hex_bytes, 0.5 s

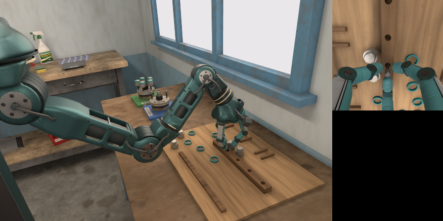R 157 442 642, 0 100 0, -99 0 16, 20, tips 0 -18 152, 16 9 153, -16 9 152. Base. Camera 498, -4 43 90, 99 10 0

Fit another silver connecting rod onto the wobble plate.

800800800800800800FFF8008827FC77F7B98058657BB803800800800
